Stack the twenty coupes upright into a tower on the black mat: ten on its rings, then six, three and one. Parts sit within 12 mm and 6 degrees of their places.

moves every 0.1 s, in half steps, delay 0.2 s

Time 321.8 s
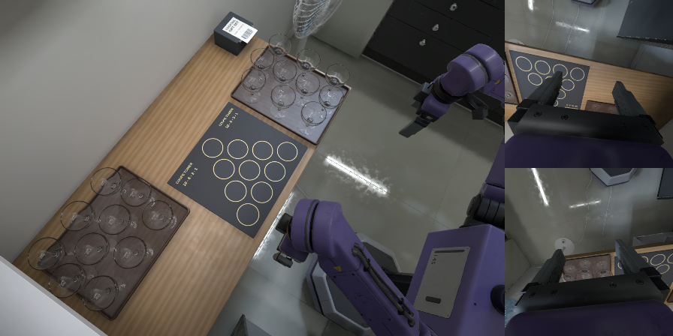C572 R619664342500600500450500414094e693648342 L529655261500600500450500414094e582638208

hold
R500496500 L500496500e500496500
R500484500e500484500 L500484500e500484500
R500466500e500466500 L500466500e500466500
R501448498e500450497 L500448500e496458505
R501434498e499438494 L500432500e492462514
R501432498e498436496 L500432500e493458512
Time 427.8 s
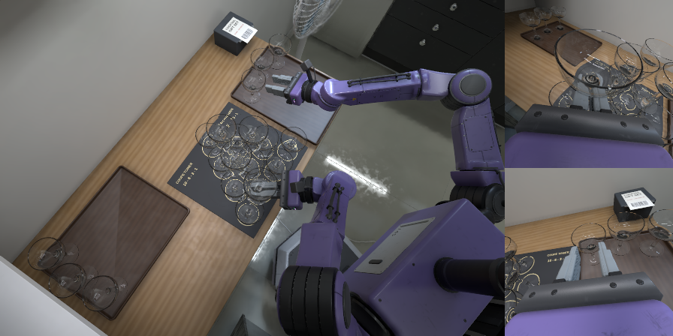C572 R525694390422543546551500586036e646645354 L509682294410542508509500600010e526604235

R450602530 L482538511
R435584536 L482536511
R432560537502500501500 L484528508
R438536533 L489520504
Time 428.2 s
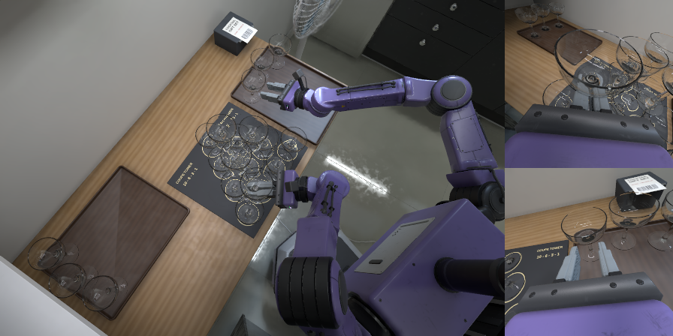C572 R520709393422543546551500586036e640655355 L507687296410542508509500600010e525606239

R452522527 L493512502
R468510519
R482504511
R491500506
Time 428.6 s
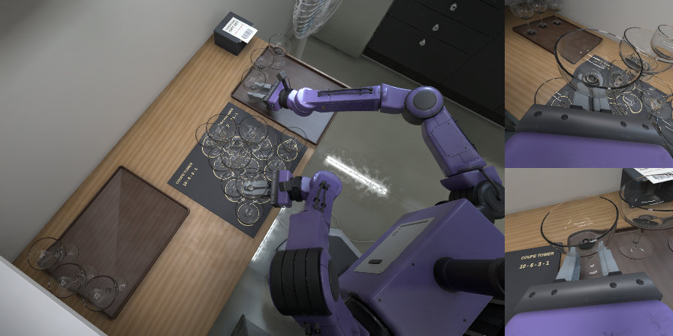C572 R510718399422542546551500586036e628663352 L504691297410542508509500600010e524608241

hold
L500500500
R500498500500500500464 L500500500500500500526
hold
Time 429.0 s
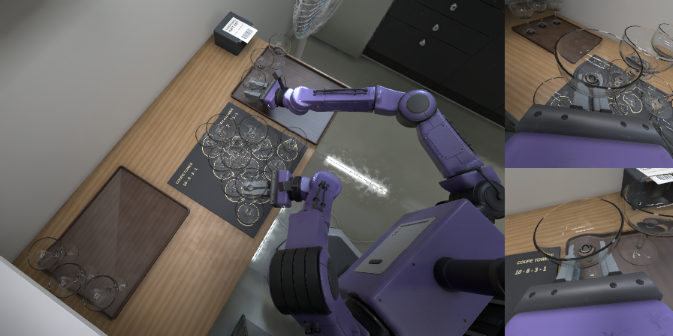C572 R507718400422542546551500586036e625664351 L504691297410542508509500600010e524609241

hold
hold
R501496498 L506498499
R501492498 L516496499
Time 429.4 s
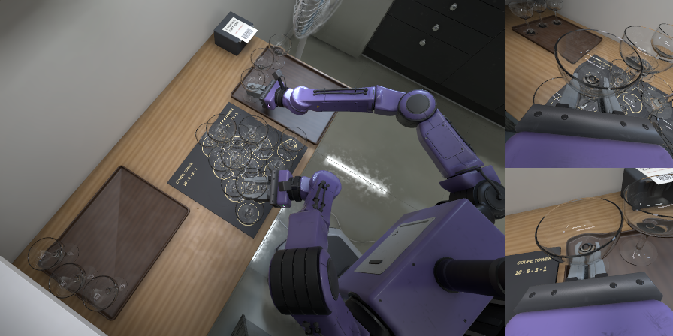C572 R507718400422542546551500586010e624664351 L504691297410542508509500600036e524609242

R504484495 L532490497
R509474492 L552482494
R514464485 L570468493500498500500
R520454477500502500500 L586450492500492500500
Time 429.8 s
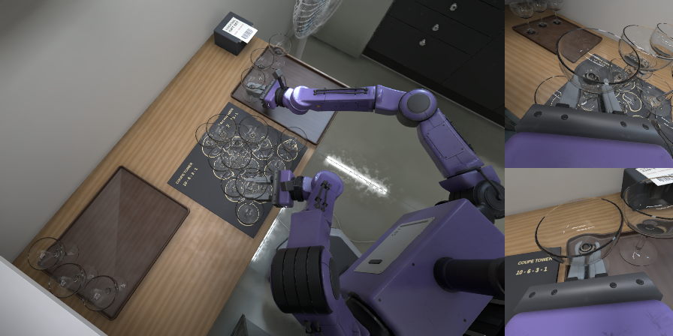C572 R508717400422542546551500586010e625663351 L506691297410542508509500600036e525608242

R526450472500504500500 L587426490500484500500
R528448466500504500500 L576402485500474500500
R529448464500504500500 L546390472500466500500
R529450462500504500500 L505388456498460499500
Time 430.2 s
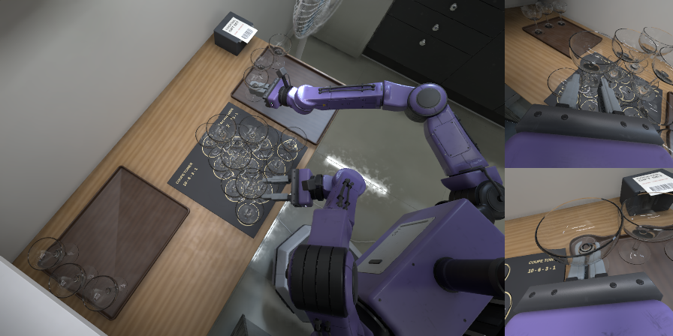C572 R510711397423542547552500585010e629657353 L519684296409542505506500600036e532605242

R528450459500504500500e532454501 L459406442498456499500
R528452456 L420434433500454500500
R528454453 L396466429500452500500
R529458452500498500500 L384488431500452500500
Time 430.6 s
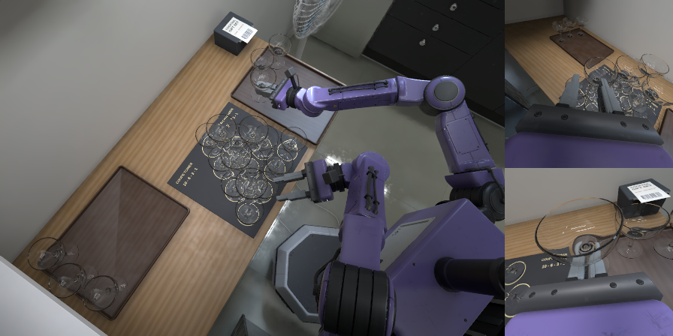C572 R515702391424542549554500584010e635650354 L522666290411543486485500599036e539598234

R529460452500494500500 L380504433500452500500
R528462449500490500500 L379514434500454500500
R526464445498486499500 L378522436500456500500
R524466441498484499500 L378526439499458502500e456518499
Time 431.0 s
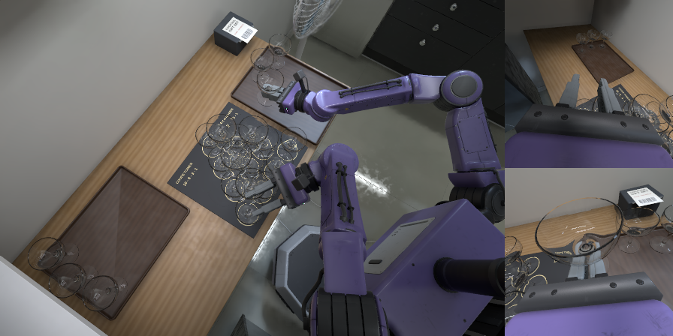C572 R520695383423542549554500584010e642644354 L504662279418543463459500591036e534597227

R524470438500482500500 L378532439500460503500e453522502
R524474438500480500500 L379536442500464503500
R524478435500478500500 L379538444500468503500
R520480433500476500500 L378540446499472502500
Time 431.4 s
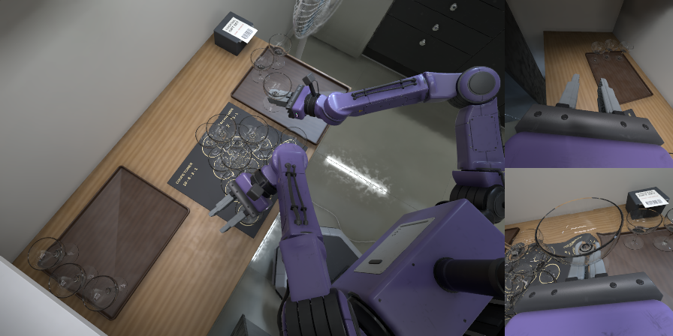C572 R524689373420542542547500589010e648640353 L484666268430543444438501578036e526600227

R518484429500476500500 L380542447500476500500
R517488428500476500500 L380546447500480500500
R517492428500476500500 L378548449500484500500
R517494428500478500500 L378550449499486502500
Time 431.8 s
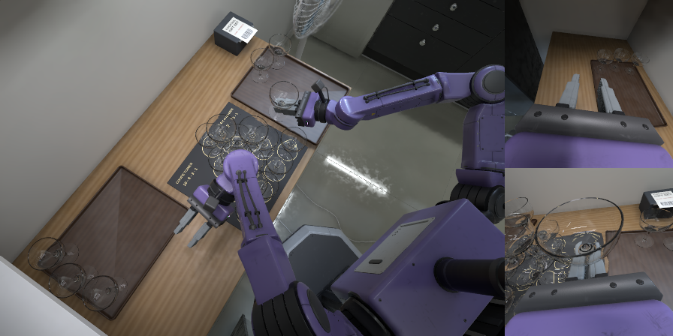C572 R528686362415542532535500594010e655638353 L464672260441543432425500566036e517606227

R517492428500478500500 L377550450499490502500
R517490428500480500500 L379552452499492502500
R517486430500482500500 L382552454
R517484438500484500500 L391552456500498503500
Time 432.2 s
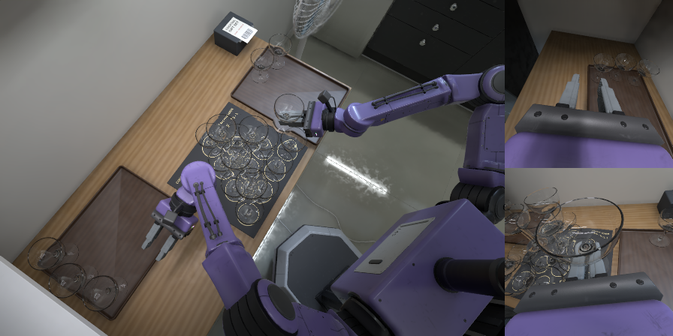C572 R531685350412542521523500597010e659637352 L444680252448543426419501558036e507615227

R515484446500488500500 L407548460
R512486457500490500500 L425544466
R508490469 L446534475
R502496481 L468524483
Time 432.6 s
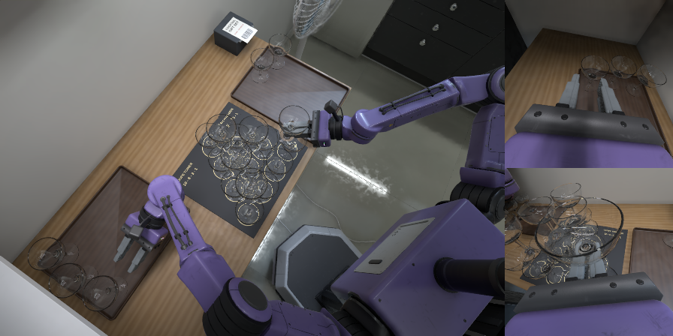C572 R533682340410542512513500599010e661635351 L426689245450543425417500556036e499625227

R500498490500498500500 L484514491
hold
hold
R500500500
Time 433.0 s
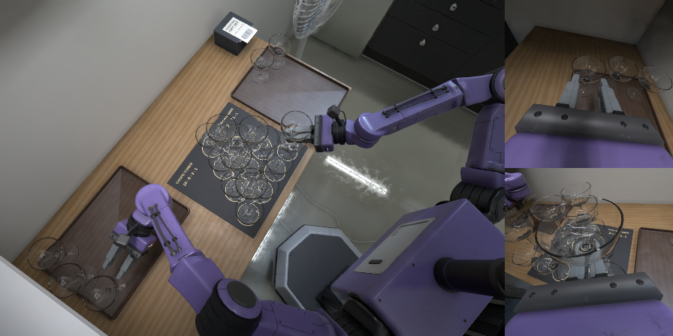C572 R534681336410542510511500599010e662634351 L419694241449542425417500556036e496630227

L500500500
hold
R500502500 L500506500
R494512501 L500534497
R487522500 L496566492
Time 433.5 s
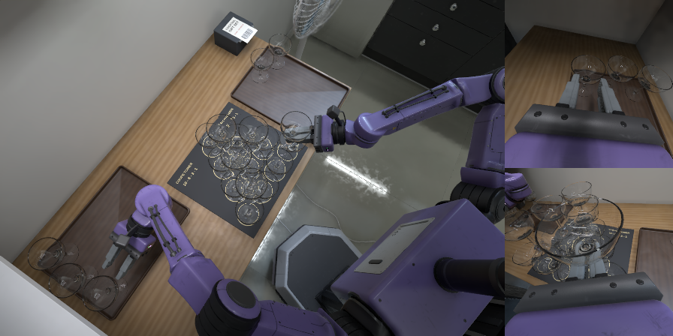C572 R534681335410542509510500599010e661634351 L419694241449542425418500557036e496631227

R482532501 L485594476
R477538500 L473606460
R477536500 L462594441
R480532500 L456572432
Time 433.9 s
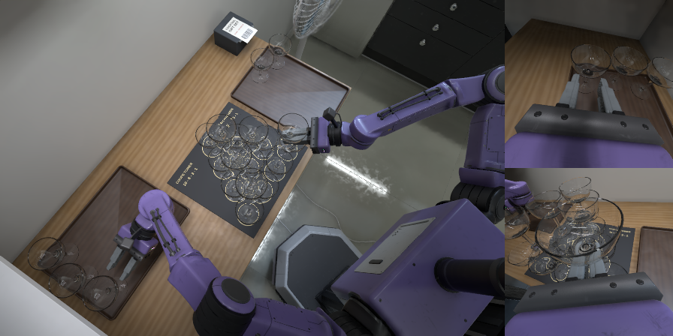C572 R532685336410542509510500599010e659636352 L418705239449542425417500556036e494635227

R487524500 L458546433500500500500
R492516501 L465530444
L476516462
R498504499 L484508475
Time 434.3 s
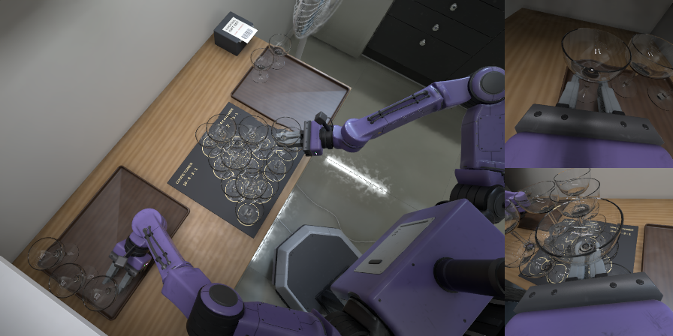C572 R529691336410542510510500599010e655641353 L410717229449542425417500556036e489645224

L492502487
hold
hold
R500500500500500500526 L500500500500500500464
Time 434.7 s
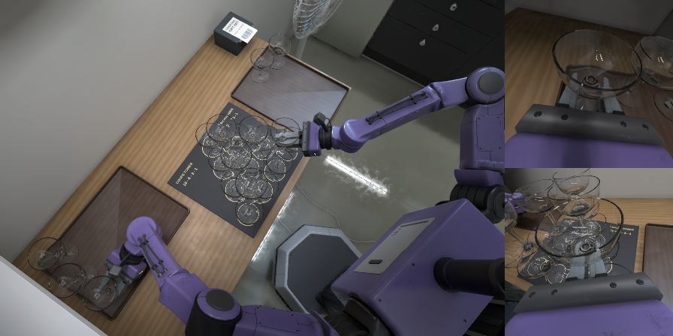C572 R528691336410542510510500599010e654642354 L408718225449542425417500556036e488647221

hold
hold
hold
L500498500
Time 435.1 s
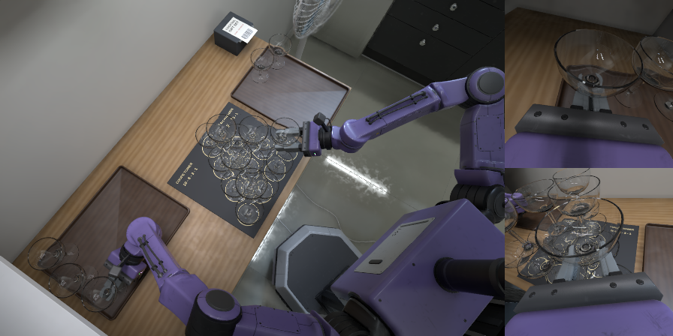C572 R528691336410542510510500599036e654642354 L408718225449542425417500556009e488647221

R506498499 L502490504
R513496500 L506480509
R524492498 L516464522
R537488498 L527450538
R551484496 L541436556500502500500
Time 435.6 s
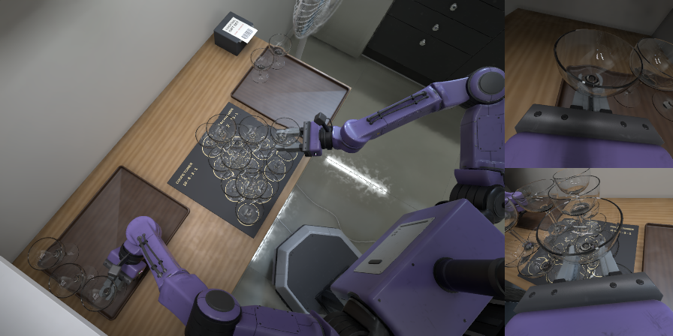C572 R529691336410542510510500599036e655641354 L408717225449542425417500556010e488646221

R561480496 L554428568e527440528
R568478499500502500500 L566424579500504500500
R568476506500504500500 L573422582500504500500
R561482526500510500500 L580422583500506500500
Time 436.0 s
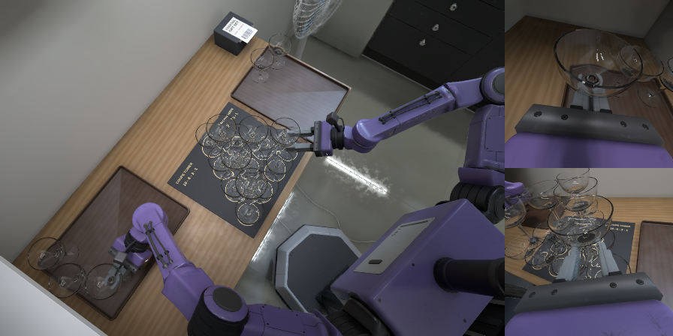C572 R537689335410542510511500599036e662641353 L415707235448543426418500557010e491639223

R547490548498514499500 L583424582500508500500
R528500566498518499500 L584426581498510499500
R511508576500520500500 L587428580498512499500
R497510580500522500500 L590430580500516500500
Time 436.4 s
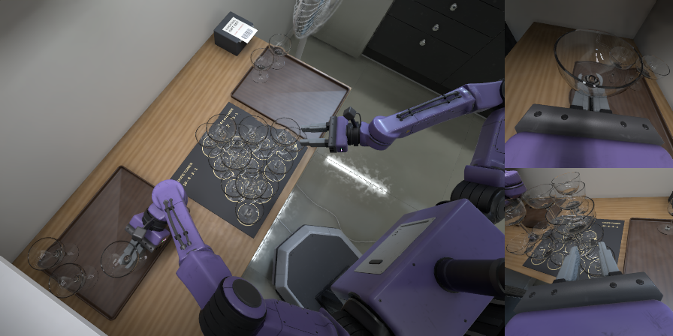C572 R547686340410542515516500599036e674640350 L428694248445543428421500561010e497628228

R492512581500524500500 L592432577500518500500
R488510576500526500500 L594432575500522500500
R486508572500526500500 L596434575500524500500
R486508569500526500500 L599436574500526500500
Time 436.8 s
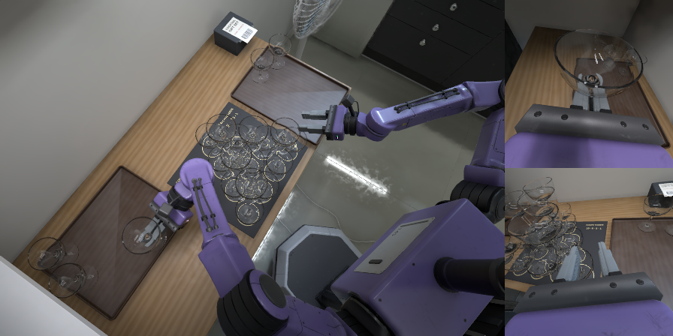C572 R547687353413542525528500596036e675642350 L443682261438543434427500568010e505618231

R484506568500526500500 L600438573500530500500
R484508565500528500500 L603440572500532500500
R482506564502528501500 L604442571500536500500
R480506563502526501500 L607446570500538500500
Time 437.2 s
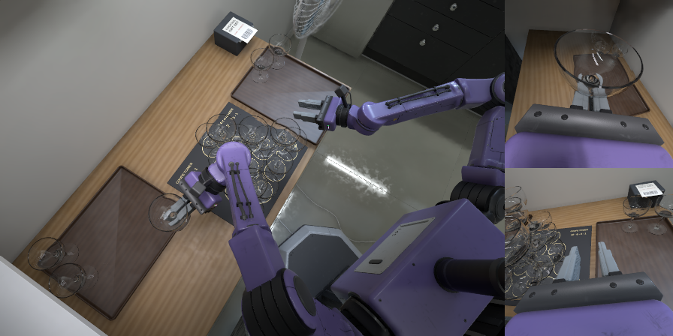C572 R545689365418543538542501591036e671642352 L459672273429543445439500579010e515610232

R480504563502526501500 L610448570500542500500
R480504563500526500500 L612452571498544499500
R479504564500526500500 L613456570498546499500e552472491
R478504566500526500500 L614462568500546500500
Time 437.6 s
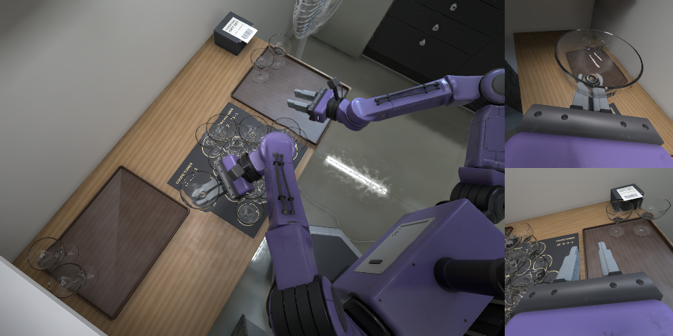C572 R541690375424542550556500583036e664642353 L477663285418542462458500591010e523603231

R476506569500528500500 L615466566500546500500
R474506571500526500500 L618474563500546500500
R473504572500524500500 L619484564500548500500
R472504571500522500500 L620500563500548500500
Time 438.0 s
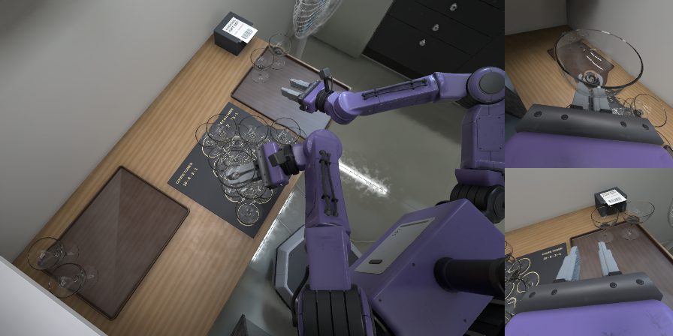C572 R538691387433542561568500574036e655641354 L496656296411542484483500598010e531599229

R470504570500520500500 L620520563500548500500
R471506566500516500500 L606552559501546498500
R472506561500514500500 L585582554501544498500
R476508549500510500500 L549600544501540498500
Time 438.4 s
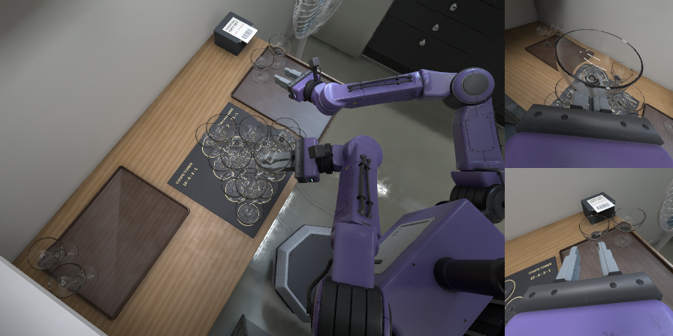C572 R533692399441542569576501565036e646642354 L516657306409542508509500600010e536598231

R480508537 L519606534500536497500
R486508525503504500500 L496594525500528497500e470530533
R492506514 L488578516500522497500
L487552510500514500500
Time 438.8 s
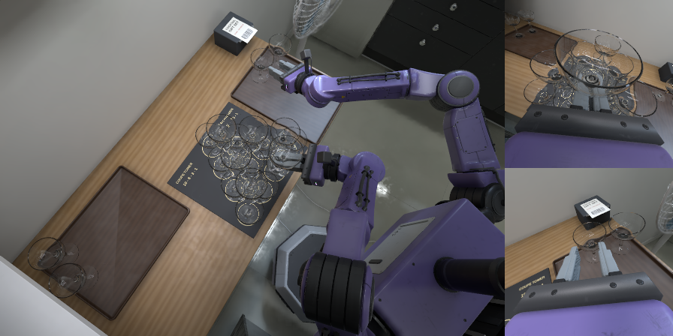C572 R529693407445543572580501560036e638644353 L524672313414542528531500595010e534602238

L491530506500508500500
L496514502
hold
L498500499500502500500
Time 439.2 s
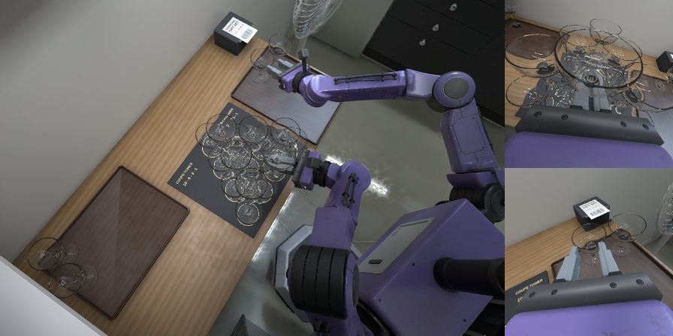C572 R528694408446542573580500559036e636645353 L522681315416542535538500592010e531605242

hold
hold
L500500500
R500518500 L498506503
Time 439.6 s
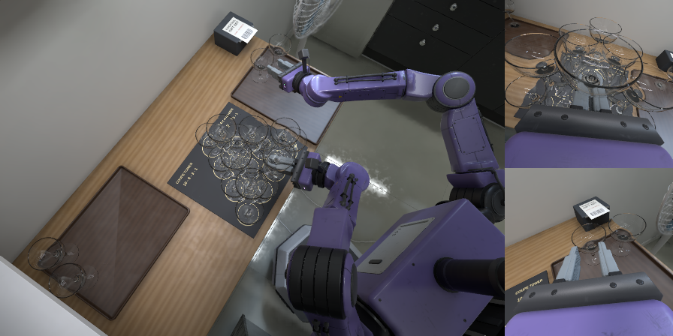C572 R528694408446542573580500560036e636645353 L522681315417542535539500592010e530605242

R499550502 L492518504
R490582513 L487528508
R478604529 L481536508
R465602546 L480538510
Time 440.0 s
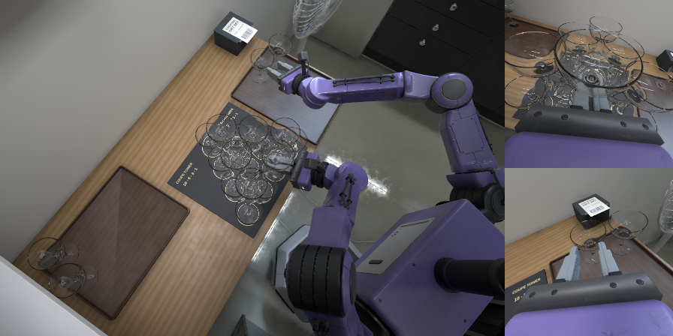C572 R528698409446542573580500559036e636647353 L521683315417542535539500592010e530606242

R456584559 L481536508
R452558561 L485528506
R456538555 L489520504
R468522543 L493512502
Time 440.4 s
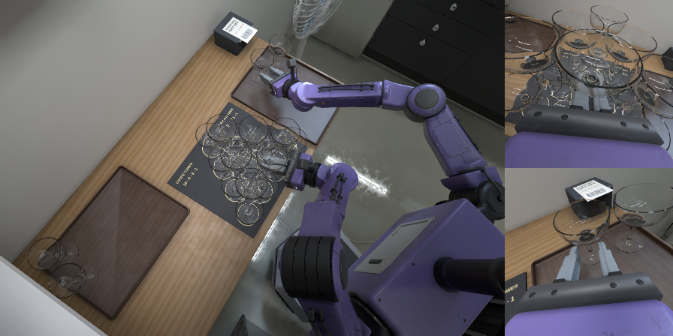C572 R522714417446542573580500559036e627658352 L518689317417542535539500592010e528609246

R478510529499500502500 L496506502
R487502518
hold
hold
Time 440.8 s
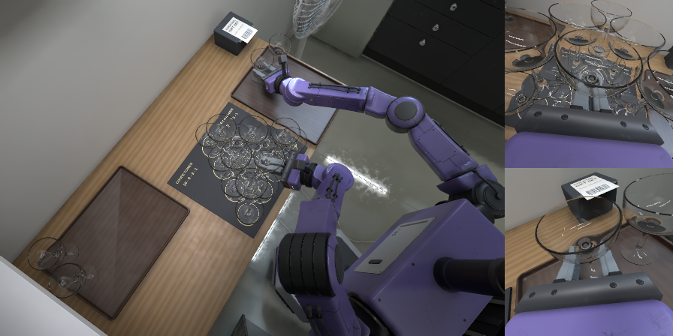C572 R517718424446542573580500559036e617666347 L516691318417542535539500592010e528611247

hold
R500498500500500500464 L500500500500500500526
hold
hold
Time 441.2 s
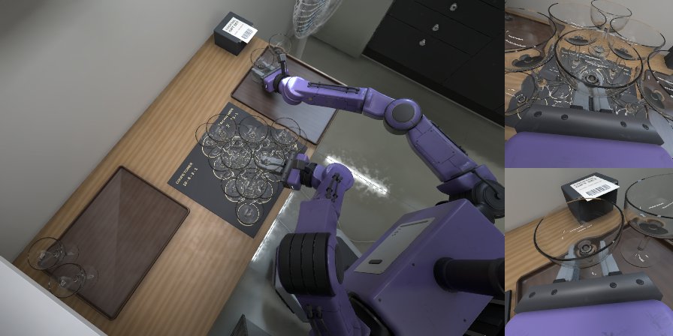C572 R516718424446542573580501559035e616667346 L516691318417542535539500592010e528611247

hold
R502496501 L505498496
R503490500 L515496494
R504478495 L531488486
R507464488 L550482480
